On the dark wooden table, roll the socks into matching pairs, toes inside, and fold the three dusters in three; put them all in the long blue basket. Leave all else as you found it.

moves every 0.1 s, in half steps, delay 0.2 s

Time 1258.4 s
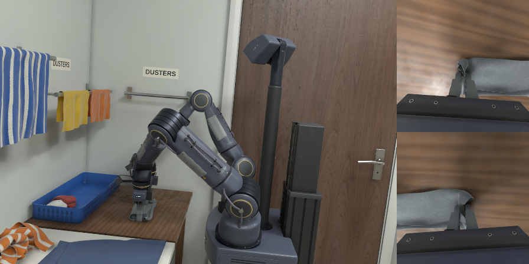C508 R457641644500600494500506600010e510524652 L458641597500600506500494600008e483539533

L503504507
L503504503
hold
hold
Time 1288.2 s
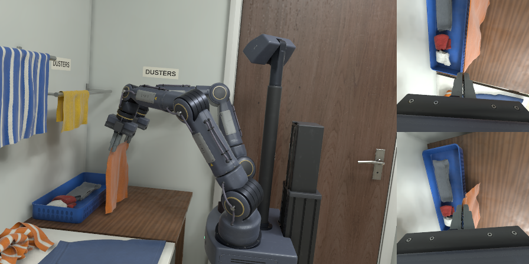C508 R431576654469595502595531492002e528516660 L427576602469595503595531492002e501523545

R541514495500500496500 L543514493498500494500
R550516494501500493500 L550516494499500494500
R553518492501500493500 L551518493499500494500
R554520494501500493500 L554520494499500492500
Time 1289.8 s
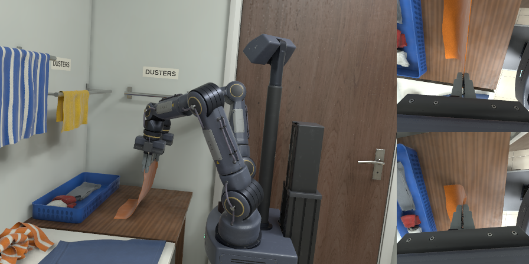C508 R466595650488599501599512491002e547513666 L462595598488599501599512491002e512517536

R519512498 L519512498500500496500
R510506498499500498500 L509506496
hold
hold
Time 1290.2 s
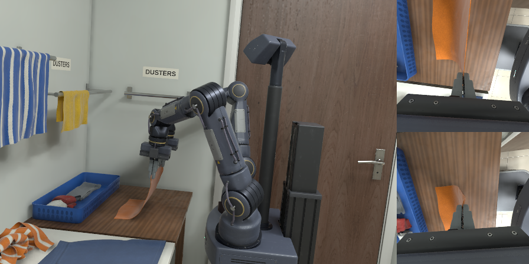C508 R471599649491600502599509491002e548513667 L467599598492600500599508491002e513517535

hold
hold
hold
R501498502
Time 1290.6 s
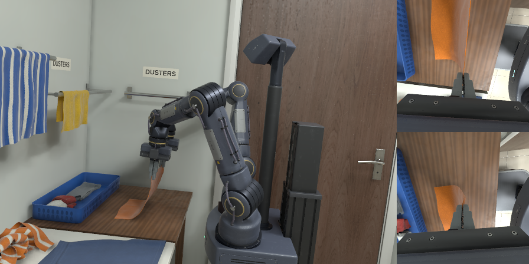C508 R472599649491600501599509491002e548513667 L467599598492600500599508491002e513517535

hold
hold
hold
hold
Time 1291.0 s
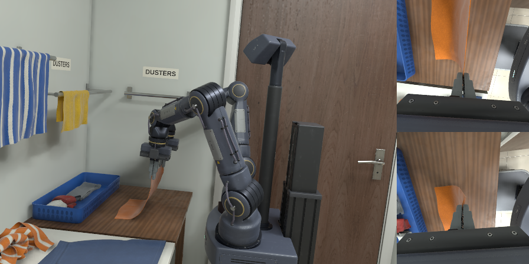C508 R472599649491600501599509491002e548513667 L467599598492600500599508491002e513517535

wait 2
L502498499
hold
R500500500 L500500500
R496500500 L496500500
R487502499501500497500 L485500500499500498500
R476502499500500496500 L476502499
R470504500500500496500 L470504500500500496500
R468504501500500496500 L468504503
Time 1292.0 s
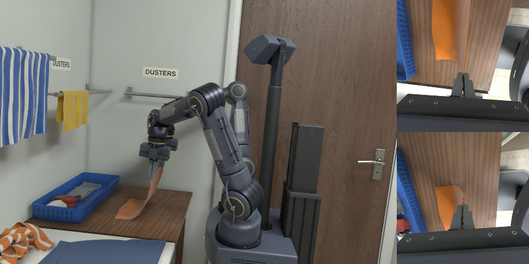C508 R470599650492600501599508491002e546513666 L466599598492600500599508491002e512517536

R468504501500500496500 L467504503500500496500
R468506501500500496500 L468506503500500496500
R470510502498500494500 L470510502500500496500
R472514501498500494500 L472516501500500496500
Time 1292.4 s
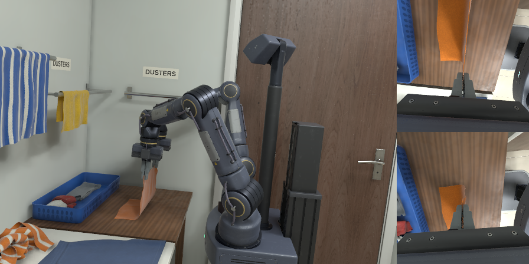C508 R462601650496600501600504491002e536514662 L458600599496600500600504491002e505520539

R474518500499500494500 L474520500499500494500
R476520499499500494500 L475520502499500494500
R477522501499500494500 L477522501499500494500
R475522502500500496500 L477524501499500494500e465526509
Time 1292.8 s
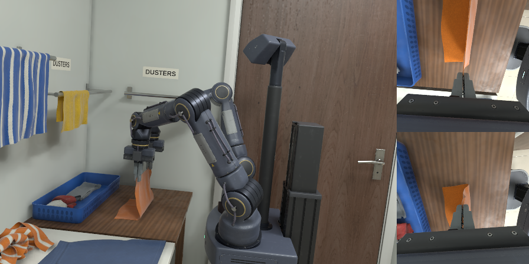C508 R457603650500600500600500491002e530515661 L453603599499600500600501491002e501523541

R477522501500500496500 L476522499499500494500
R474522500499500494500 L475522502499500494500
R475522502499500494500 L475522502499500494500
R475522502499500494500 L475522502500500496500
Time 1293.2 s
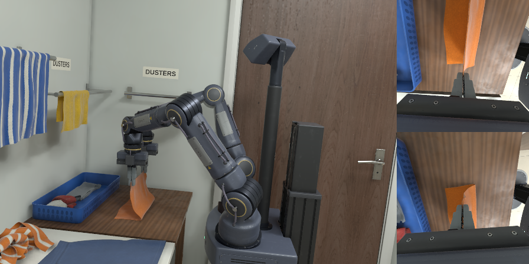C508 R451609651504600500600496491002e519519658 L447609600504600499600496491002e493529544

R475522502500500496500 L474520500500500496500
R474520500500500496500e461526499 L474520500500500496500
R474520500500500496500 L474520500500500496500
R473520503 L473522503500500496500
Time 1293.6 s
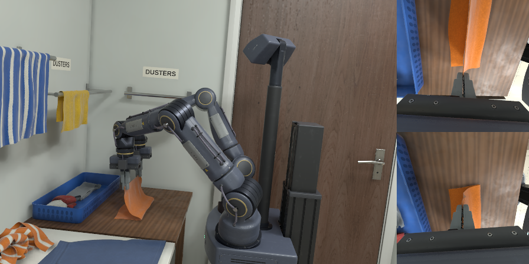C508 R445614651509600500599491491002e511524657 L441613600508600499599492491002e488534546

R475520502500500496500 L473520503
R475520502 L475520502498500496500
R474520500498500496500 L475518502500500496500
R477518501498500496500 L477518501500500496500
